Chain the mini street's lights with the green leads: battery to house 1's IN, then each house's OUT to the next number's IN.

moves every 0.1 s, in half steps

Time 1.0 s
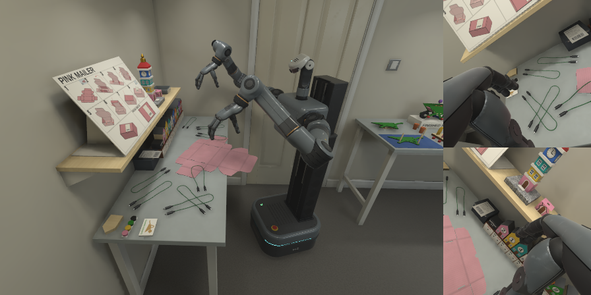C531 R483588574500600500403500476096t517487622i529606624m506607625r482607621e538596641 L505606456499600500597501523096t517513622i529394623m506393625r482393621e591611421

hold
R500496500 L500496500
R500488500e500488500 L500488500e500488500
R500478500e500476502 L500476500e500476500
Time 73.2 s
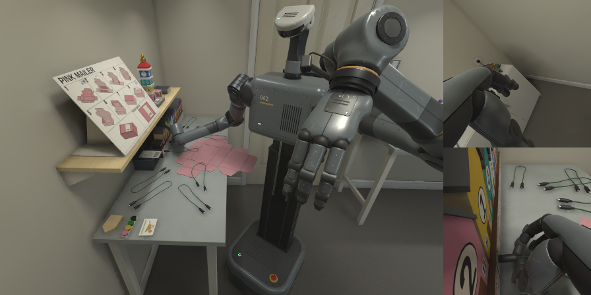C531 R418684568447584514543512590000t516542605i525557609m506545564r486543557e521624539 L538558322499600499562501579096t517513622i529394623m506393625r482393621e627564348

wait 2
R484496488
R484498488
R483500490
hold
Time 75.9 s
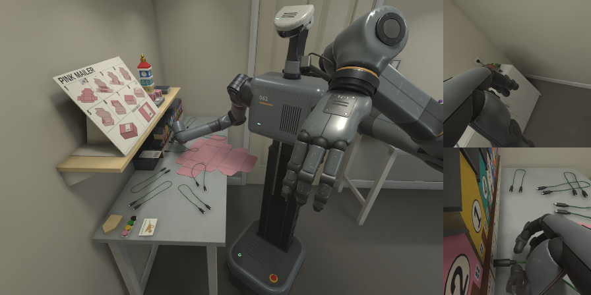C531 R421680568446583513541512590007t517530608i525563609m506544575r487540567e525623540 L538558322499600499562501579096t517513622i529394623m506393625r482393621e627564348

R530468500t500497500i500502500e529486514
R523476499
R516484499i500501500
R507492500
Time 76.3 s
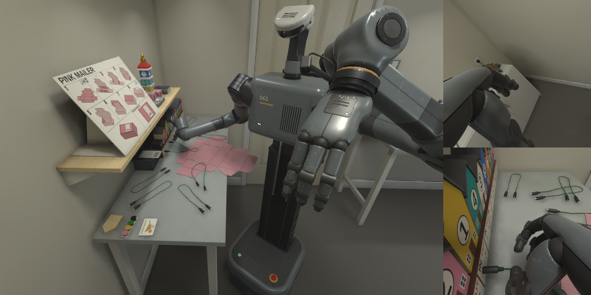C531 R426674568446583513541512590011t517527608i526565609m506544575r487540567e530621542 L538558322499600499562501579096t517513622i529394623m506393625r482393621e627564348

hold
hold
R503500492500494500500
R507500483500488500500
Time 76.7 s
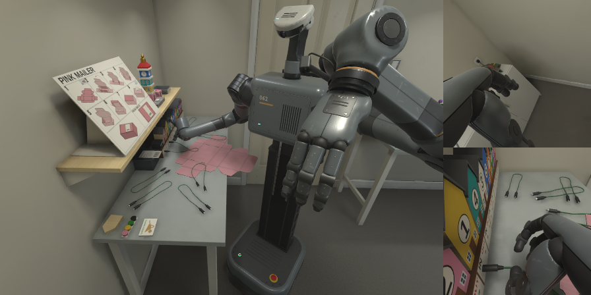C531 R426674567446583512538512592011t517527608i526566609m506544575r487540567e531621542 L537558322499600499562501579096t517513622i529394623m506393625r482393621e627564348

R515502469501478498500
R519502457500470497500e541494498
R519500450498466499500e550498489
R519500447500462500500
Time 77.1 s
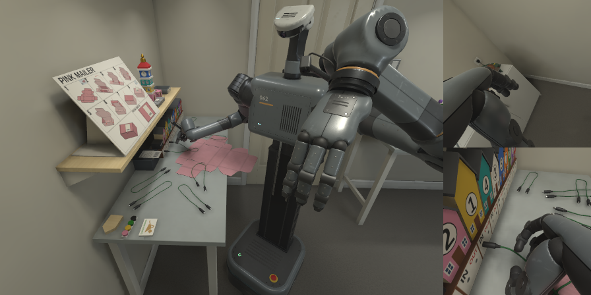C531 R430674557446584500517512598011t517527608i526566609m506544575r487540567e539619541 L538558322499600499562501579096t517513622i529394623m506393625r482393621e627564348

R521500448501462498500
R521502448501462498500
R521502448500462500500
R521502448498462499500
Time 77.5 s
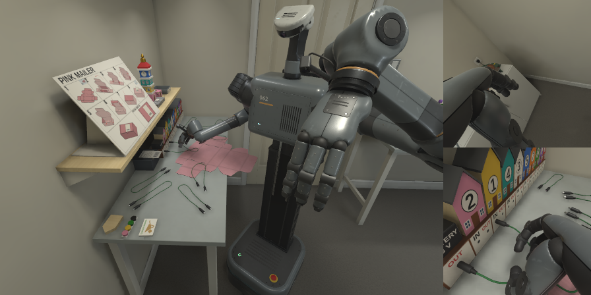C531 R435674545448584485489511599011t517527608i526566609m506544575r487540567e548615542 L538558322499600499562501579096t517513622i529394623m506393625r482393621e627564348

R520500445498460499500e527464517
R520500445498460499500
R519502447501462498500e525476506
R519502447501462498500e526488495
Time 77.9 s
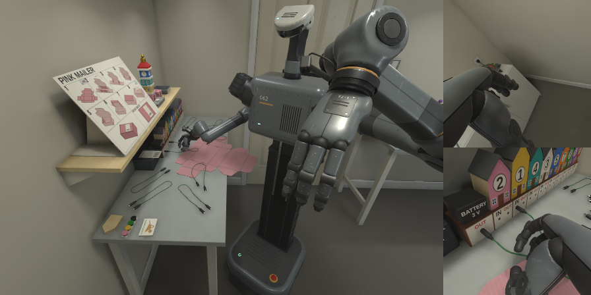C531 R439675534454585474465510593011t517527608i526566609m506544575r487540567e554608545 L538558322499600499562501579096t517513622i529394623m506393625r482393621e627564348

R519500444500462500500
R520500445500462500500
R519500447500462500500
R519502447500462497500e510484507
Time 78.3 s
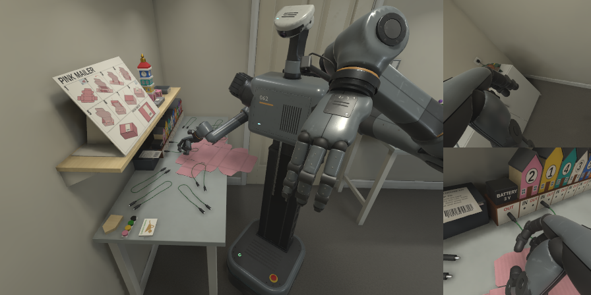C531 R444675520465585461438509578011t517527608i526566609m506544575r487540567e557604546 L538558322499600499562501579096t517513622i529394623m506393625r482393621e627564348

R517502446500462497500e505486506
R519500444500462500500e501484508
R517500446500462500500e502490504
R519502444500462500500e503498500
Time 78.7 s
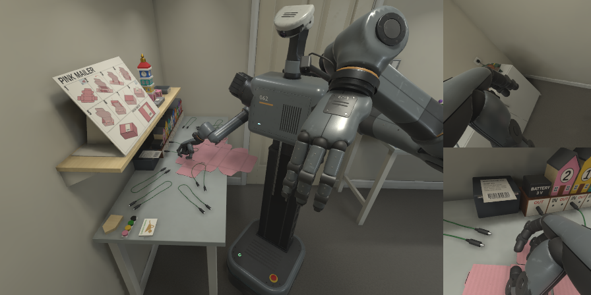C531 R448675508477586454418509557011t517527608i526566609m506544575r487540567e558602547 L538558322499600499562501579096t517513622i529394623m506393625r482393621e627564348

R519500444500462500500e499500502
R520502445501462498500e494498505
R517500446501462498500e486494512
R517500446500462500500e476488519
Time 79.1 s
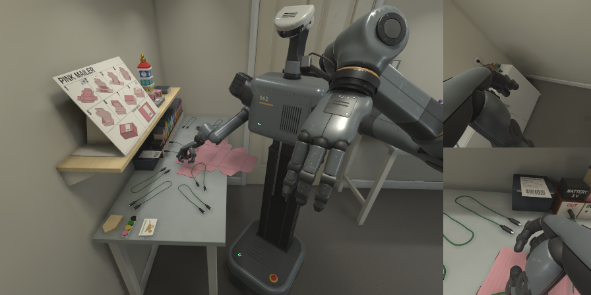C531 R452675496491586450406509532011t517527608i526566609m506544575r487540567e557602548 L538558322499600499562501579096t517513622i529394623m506393625r482393621e627564348

R517500443500460500500e467486525
R517500443501462498500e456484530
R517500443500462500500e444480533
R517502446500462500500
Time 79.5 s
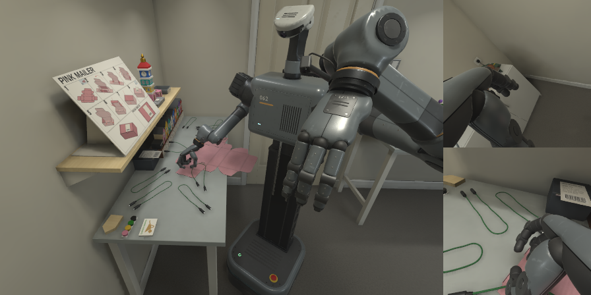C531 R457675484505587450400508504011t517527608i526566609m506544575r487540567e548598554 L538558322499600499562501579096t517513622i529394623m506393625r482393621e627564348

R516500445502462501500
R517500443500462500500
R518500441500462500500
R517500443500462500500
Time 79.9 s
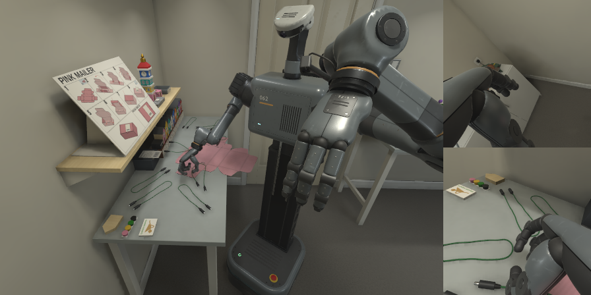C531 R461675471518587454403508476011t517527608i526566609m506544575r487540567e533595559 L538558322499600499562501579096t517513622i529394623m506393625r482393621e627564348

R515500442500462500500
R515500442500462500500
R517500440502462501500
R518498441500462503500e398480487
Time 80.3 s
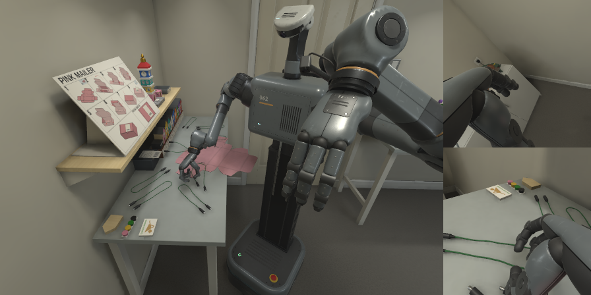C531 R466676459530588462414507450011t517527608i526566609m506544575r487540567e514592560 L538558322499600499562501579096t517513622i529394623m506393625r482393621e627564348

R517498443499464502500
R515500449500466500500
R511500461500474500500
R506498475500484500500
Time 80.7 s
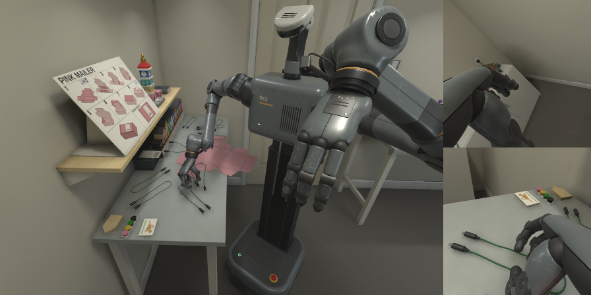C531 R469676450537588469427507432011t517527608i526566609m506544575r487540567e495588555 L537558322499600499562501579096t517513622i529394623m506393625r482393621e627564348

R504498488
hold
hold
hold
B500500499
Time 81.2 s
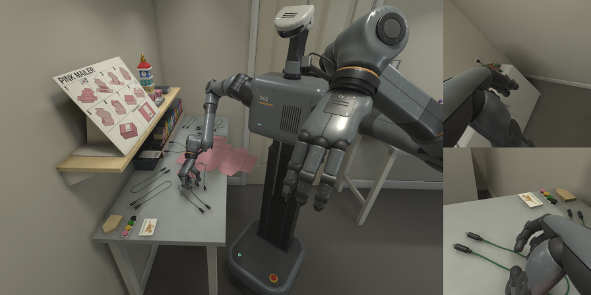C531 R469676449537588470428507431011t517527608i526566609m506544575r487540567e493588554 L538558322499600499562501579096t517513622i529394623m506393625r482393621e627564348

B500500490
B500500473
L499500502 B500500453
L495500504 B500500440
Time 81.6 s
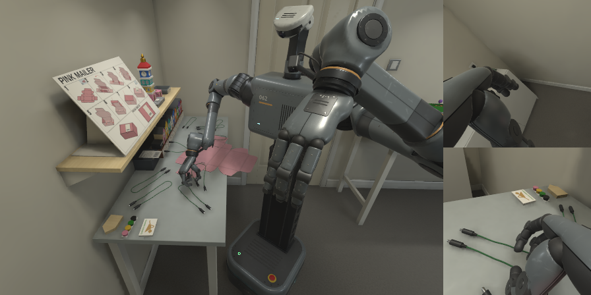C531 R469675453536588468425507435011t517527608i526566609m506544575r487540567e499588560 L531558324499600500565501576096t517513622i529394623m506393625r482393621e618564345

R498500503 L492500505 B500500437
B500500443
B500500456
B500500474
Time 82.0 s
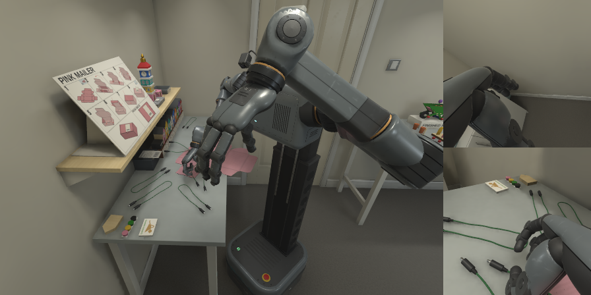C531 R467676475529588462414507450011t517527608i526566609m506544575r487540567e515588572 L503558336499600500579501562096t517513622i529394623m506393625r482393621e596564339

L506500496
R501500496 L506500496
L503500497
hold
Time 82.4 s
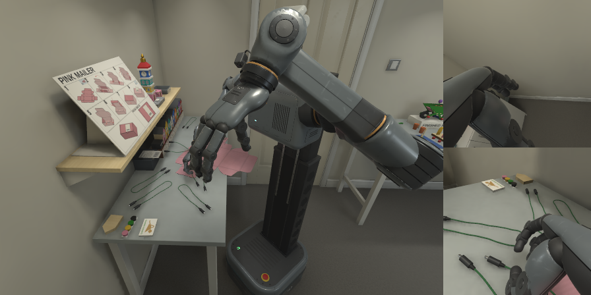C531 R468675476529588461413507451011t517527608i526566609m506544575r487540567e517588572 L502558336499600500580501561096t517513622i529394623m506393625r482393621e595564339

hold
hold
R500504500
R501508498
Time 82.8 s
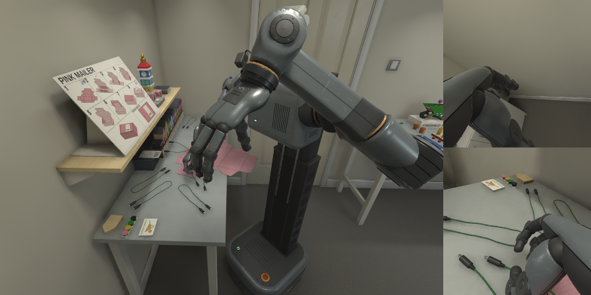C531 R468676476529588461413507451011t517527608i526566609m506544575r487540567e517588572 L502558336499600500579501561096t517513622i529394623m506393625r482393621e595564339

R501512498
R503514499500498500500
R503512499
R500510500
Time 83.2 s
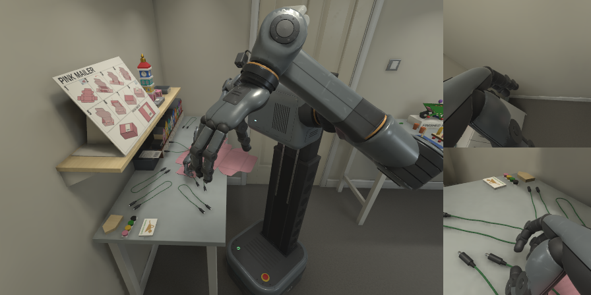C531 R468678475529588462413507450011t517527608i526566609m506544575r487540567e517590572 L502558336499600500579501561096t517513622i529394623m506393625r482393621e595564339

R500506500
hold
hold
R502506494
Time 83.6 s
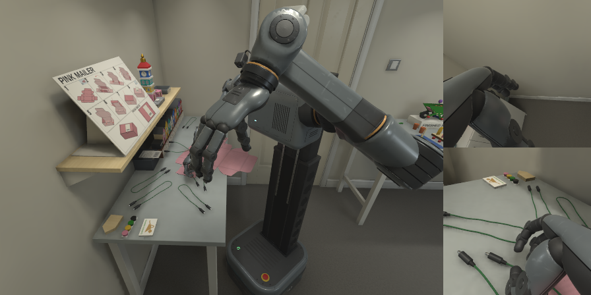C531 R468679475529588462413507451011t517527608i526566609m506544575r487540567e517591571 L502558336499600500580501561096t517513622i529394623m506393625r482393621e595564339

R503512486500502500500
R505522476500504500500
R509528467500504500500
R508528469
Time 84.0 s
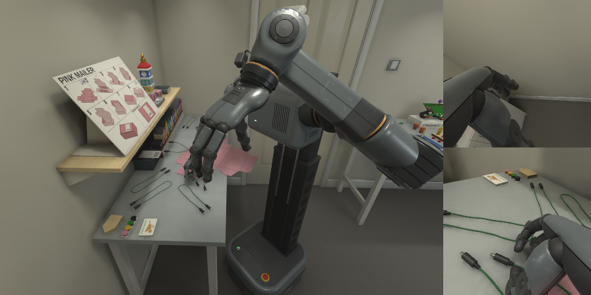C531 R469684471528588461412507452011t517527608i526566609m506544575r487540567e519599569 L502558336499600500580501561096t517513622i529394623m506393625r482393621e595564339

R506528479500502500500
R504524489
R501520498
R500514500
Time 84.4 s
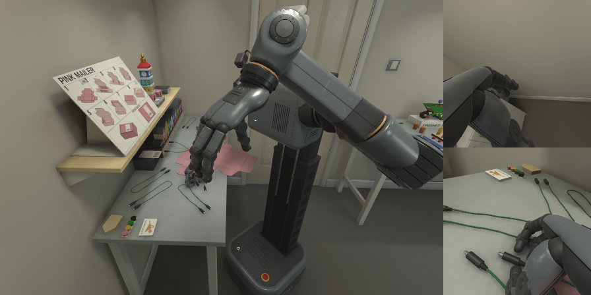C531 R470688468528588460412507453011t518527607i526566609m506544575r487540567e521605566 L502558336499600500580501561096t517513622i529394623m506393625r482393621e595564339

R499512502
hold
hold
Rt498499501r500501500
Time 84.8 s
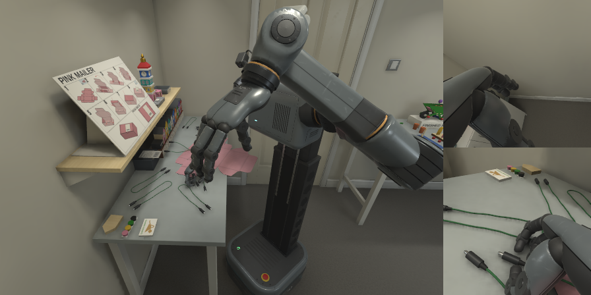C531 R470689468528588460412506453011t518528607i526565609m506544575r487540567e521606566 L503558336499600500580501561096t517513622i529394623m506393625r482393621e595564339

Rt498499502
hold
R499506504
R498502506t497499503
Rt497498502
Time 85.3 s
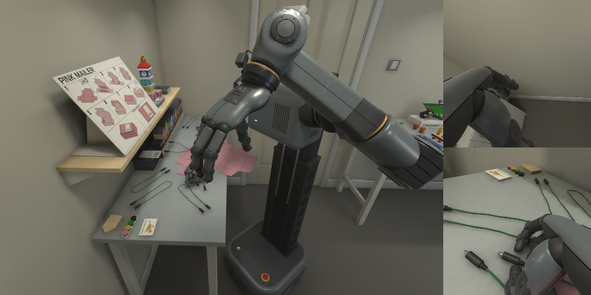C531 R470688468528588461412507453011t518528607i526566609m506544575r487541567e521605566 L502558336499600500579501561096t517513622i529394623m506393625r482393621e595564339

Rt497498502
R500506504t498501501i500497500
Rt499504500i500495500
Ri499495500
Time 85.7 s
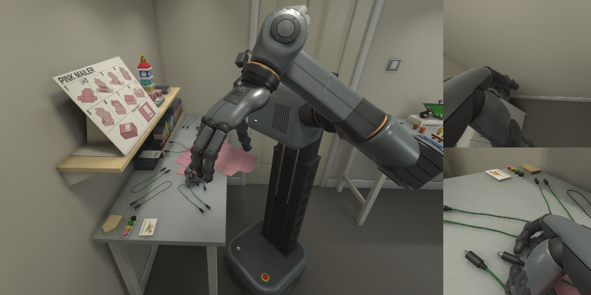C531 R470688468528588461412507453007t518529608i525562609m506544575r487541567e521605566 L503558336499600500579501561096t517513622i529394623m506393625r482393621e595564339

Rt499503500i500495500
Ri500495500
Ri500495500
Rt499502501i500495500
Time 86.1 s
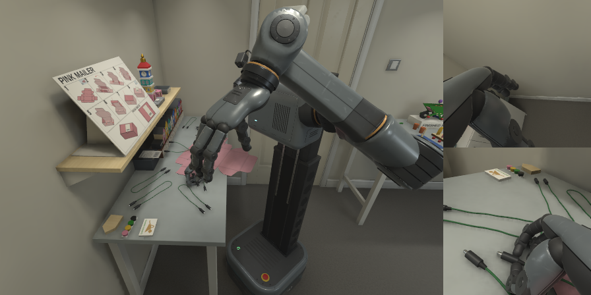C531 R470688468528588461412507453002t519531607i525557609m506544575r487541567e521605566 L502558336499600500580501561096t517513622i529394623m506393625r482393621e595564339

Rt499499500i500499499
Rt499501499i500498498m500500498r500500498
Rt499502499i500497497m500500497r500500497
Rt499503499i500496498m500500497
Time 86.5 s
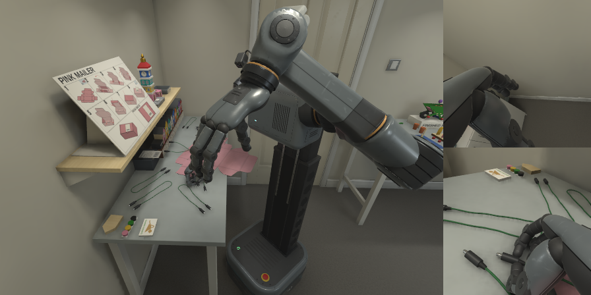C531 R470689468528588461412507453002t518531606i525556608m506544573r487541565e521605566 L502558336499600500580501561096t517513622i529394623m506393625r482393621e595564339

R499500502m500500497r500500497
R499496502t500503500i500497499m500500497r500500497
R499490502m500500497r500500497
R500482500m500500497r500500497
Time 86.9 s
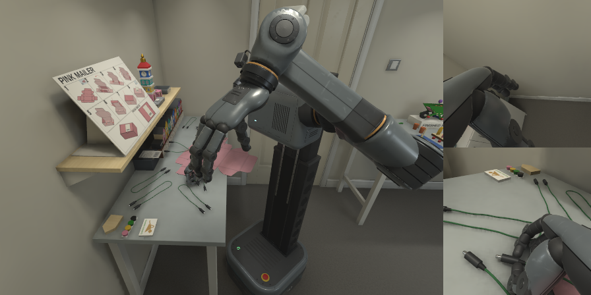C531 R469687468528588461412507453001t517532607i525555608m506544569r487541561e521605566 L502558336499600500580501561096t517513622i529394623m506393625r482393621e595564339

R500480500t501502500i500498500r500501498
R500482500r500501500
Ri500498499r500500501
Rm500500501
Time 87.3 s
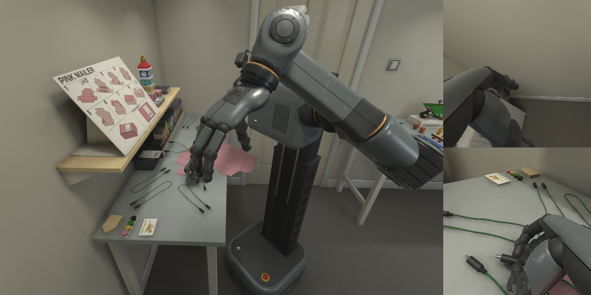C531 R469684468528588461412507453001t518532607i525555609m506544568r487541560e521602567 L502558336499600500580501561096t517513622i529394623m506393625r482393621e595564339

R500500500
hold
R500498500t501503499i500497499
R499490502t501505498i500496498m500500498r500501499
R499482504500502500500m500500497r500501498
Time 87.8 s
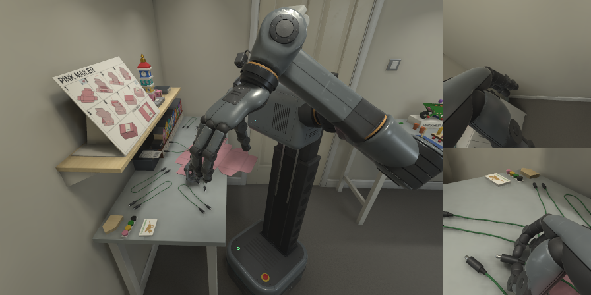C531 R469683468528588461412507453001t518532607i525555609m506544568r487541560e520602568 L502558336499600500580501561096t517513622i529394623m506393625r482393621e595564339

R495476513500510500500t501506498i500495497r500501497
R491474522500516500500m500500497
R489482534502526501500m500501498r500501498
R485490543502532501500m500501498
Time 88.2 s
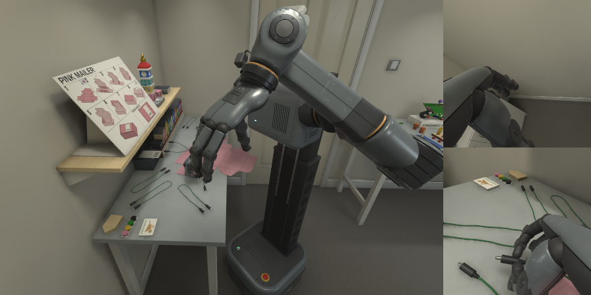C531 R468679472524588459408507461000t517533607i525555609m506544565r487542558e528601569 L502558336499600500579501561096t517513622i529394623m506393625r482393621e595564339

R480494550502536501500i500494497
R479496552502538501500t502506498i499493497
R479498552502538501500t502508497i499492496
R481496548502538501500t502509496i499492495
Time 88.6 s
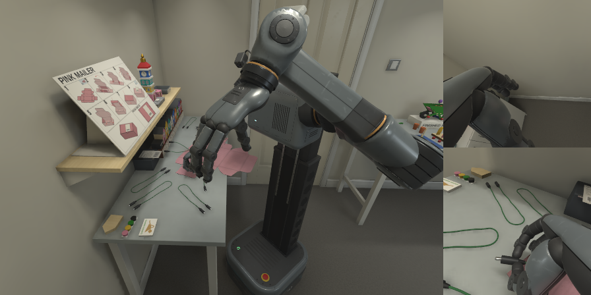C531 R462678484511588454401507491000t517533607i525554609m506545564r486543557e544604566 L502558336499600500580501561096t517513622i529394623m506393625r482393621e595564339

R481496548500538500500t503510495i499491494e556520473
R480496550500538500500t503511495i499490494e550520471
R478496549502538501500t503509496i499491495e548524467
R479496548502538501500t503508497i499492496e543526463
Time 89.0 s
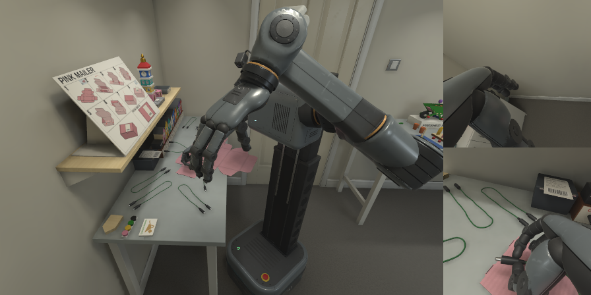C531 R457677494498588453402507519000t517533607i525554609m506545564r486543557e555609560 L502558336499600500579501561096t517513622i529394623m506393625r482393621e595564339

R479496548503538499500t503509496i499491495
R479496548503538499500t503511495i499490494
R479496548502538501500t503510496i499491495
R479496548502538501500t503511495i499491494
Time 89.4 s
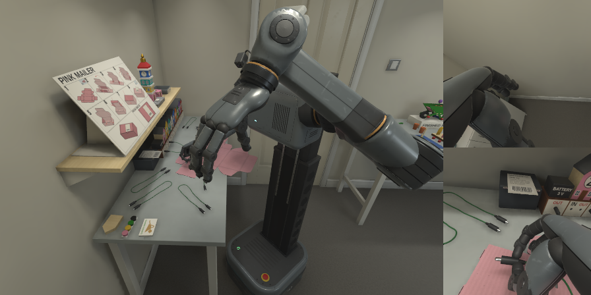C531 R452676505485589457411507546000t517533607i525554609m506545564r486543557e562614552 L502558336499600500580501561096t517513622i529394623m506393625r482393621e595564339

R479496548503538499500t503510496
R479496548503538499500t503508496i499492495
R477498547502536501500t503507497i499493496e497528469
R477498547502536501500t503506497i499494496r500500499e492526471
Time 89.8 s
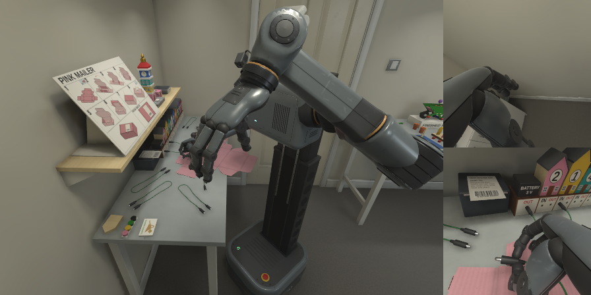C531 R448675515476590462425508566000t517533607i525554609m506545564r486543557e563621544 L502558336499600500580501561096t517513622i529394623m506393625r482393621e595564339

R479500548503538499500t503505498i500495497e485524479
R479502548503538499500e476516495
R478504549503538499500e474518496
R478504549500538500500e474524483
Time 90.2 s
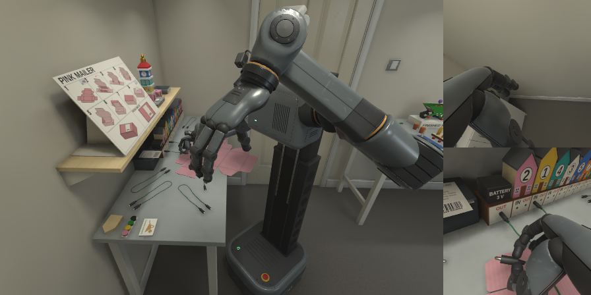C531 R442675527466590473449507586000t518533607i525554609m506545564r486543556e559625541 L502558336499600500579501561096t517513622i529394623m506393625r482393621e595564339

R479506548500538500500e473528476
R480506546503538499500e467522487
R479504548503538499500e461520491
R479504548503538499500e460520486
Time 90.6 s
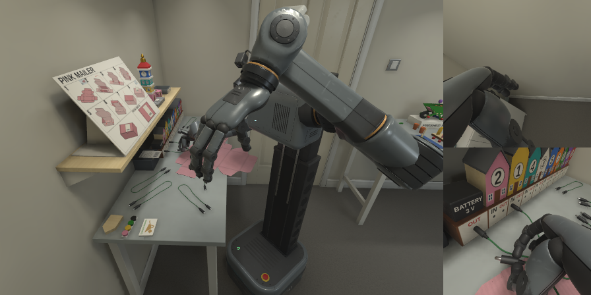C531 R438677538461590483475507597000t518533607i525554609m506545564r486543556e552630538 L502558336499600500579501561096t517513622i529394623m506393625r482393621e595564339

R479506548501538498500
R479506548501538498500t503506497
R477506542501534498500
R475508535500528500500
